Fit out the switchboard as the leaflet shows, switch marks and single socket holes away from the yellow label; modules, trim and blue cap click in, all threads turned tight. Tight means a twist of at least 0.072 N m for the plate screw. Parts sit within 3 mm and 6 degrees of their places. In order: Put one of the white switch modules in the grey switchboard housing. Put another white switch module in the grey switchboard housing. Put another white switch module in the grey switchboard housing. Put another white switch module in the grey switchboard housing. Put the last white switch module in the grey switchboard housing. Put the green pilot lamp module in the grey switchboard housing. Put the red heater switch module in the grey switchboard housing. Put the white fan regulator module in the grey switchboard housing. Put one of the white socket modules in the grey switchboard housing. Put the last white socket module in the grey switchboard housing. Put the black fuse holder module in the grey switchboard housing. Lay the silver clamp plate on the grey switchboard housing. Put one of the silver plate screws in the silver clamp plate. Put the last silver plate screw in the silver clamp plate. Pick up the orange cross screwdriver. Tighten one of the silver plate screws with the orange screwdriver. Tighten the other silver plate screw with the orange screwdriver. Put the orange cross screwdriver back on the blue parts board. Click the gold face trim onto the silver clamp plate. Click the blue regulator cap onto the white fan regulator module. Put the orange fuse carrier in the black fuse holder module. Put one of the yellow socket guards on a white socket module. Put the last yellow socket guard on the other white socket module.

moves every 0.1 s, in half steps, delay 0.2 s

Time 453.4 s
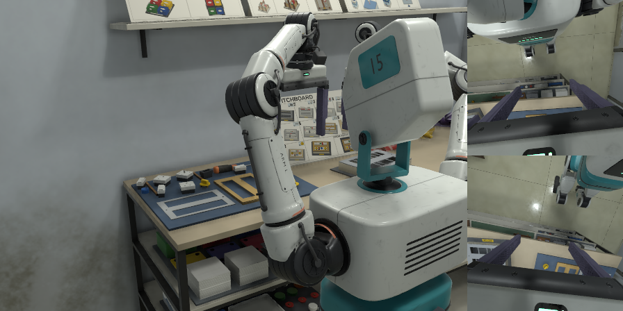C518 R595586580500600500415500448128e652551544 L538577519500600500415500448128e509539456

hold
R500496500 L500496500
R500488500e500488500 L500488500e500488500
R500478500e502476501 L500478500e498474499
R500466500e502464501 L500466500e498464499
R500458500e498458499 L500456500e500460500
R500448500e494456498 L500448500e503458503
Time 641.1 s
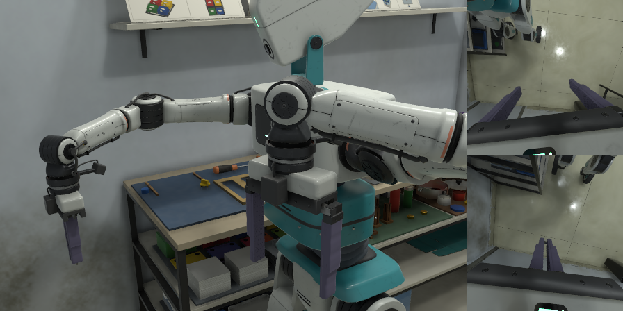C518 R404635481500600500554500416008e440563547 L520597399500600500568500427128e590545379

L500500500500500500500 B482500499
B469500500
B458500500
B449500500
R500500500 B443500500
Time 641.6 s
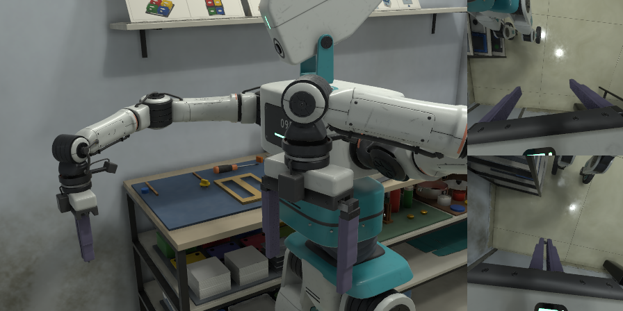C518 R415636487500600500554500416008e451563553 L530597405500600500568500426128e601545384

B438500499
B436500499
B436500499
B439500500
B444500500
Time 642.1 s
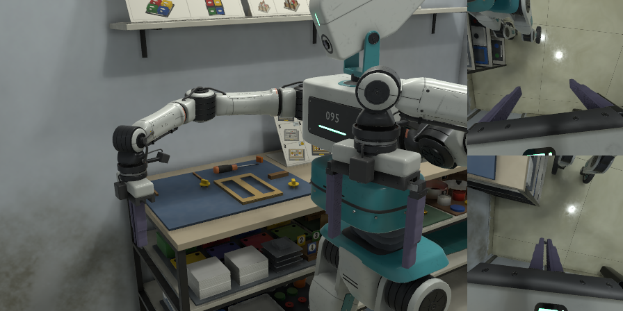C518 R445635503500600500554500416008e481563569 L560596421500600500567500426128e630545399

L498500499 B452500500
B461500499
B471500499
B483500500
hold
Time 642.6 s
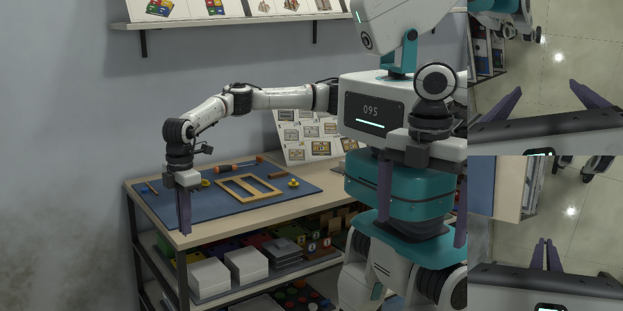C518 R467635514500600500553500415008e503563580 L582596432500600500567500426128e652545411

B500500497
B501500491
B500500485
B499500480
R499500502 B499500474
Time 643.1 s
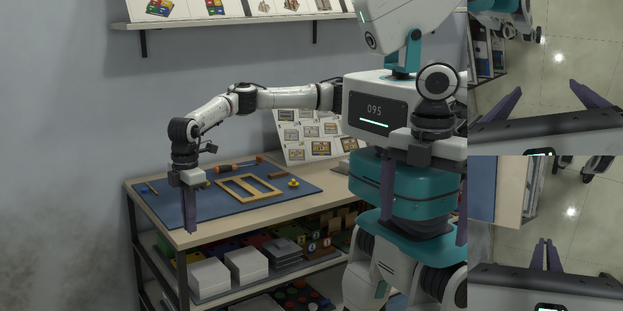C518 R467636518500600500551500414008e505563583 L580596433500600500565500424128e650545410

B500500469
L498500501 B500500464
B500500459
B500500454
B500500450
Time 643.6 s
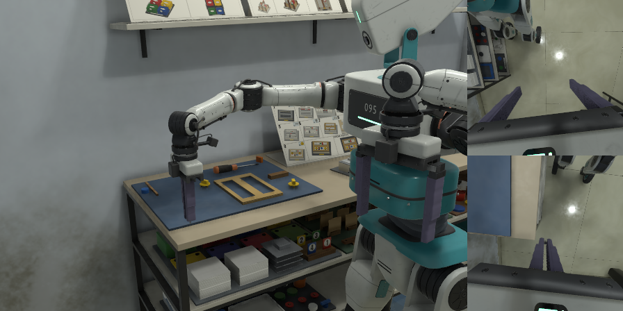C518 R466636538500600500540500408008e511563598 L567597439500600500555500417128e633544408

R499500502 B500500446
B500500441
B500500437
B500500433
R502500501 B500500430
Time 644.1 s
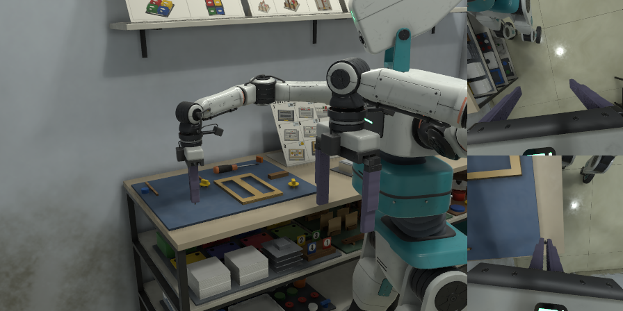C518 R468635571500600500520500402008e525563620 L546597453500600500537500407128e604544408

B500500427
L499500502 B500500425
B500500422
B500500420
B500500418
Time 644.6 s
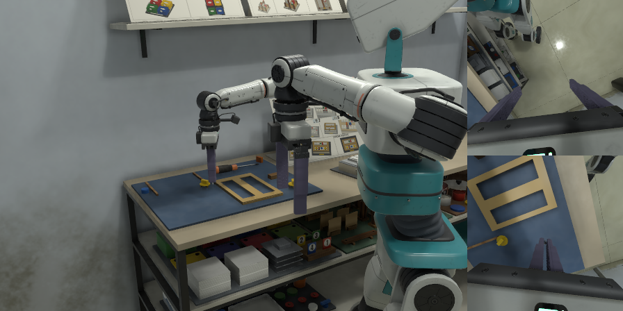C518 R482635612500600500492500400008e550563643 L524597477500600500509500400128e567544418

B500500416
B500500415
B500500415
B500500415
B500500415
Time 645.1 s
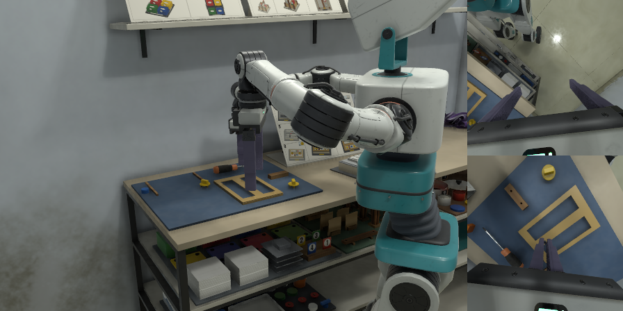C518 R511636652500600500461500408008e585563660 L508597511500600500477500403128e530544441

B500500415
B500500416
B500500417
B500500418
B500500420
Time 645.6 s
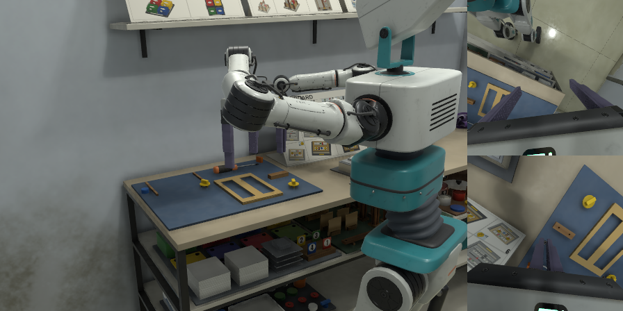C518 R551636681500600500434500425008e624563665 L503597548500600500447500415128e502544475

B500500423
B500500426
B500500428
B500500431
B500500434
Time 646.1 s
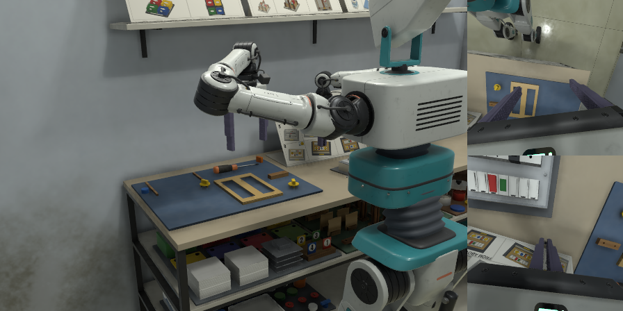C518 R594636695500600500415500448008e659563658 L509597582500600500425500434128e487544512

B500500438
B500500442
B500500447
B500500452
R498500499 L498500499 B500500456
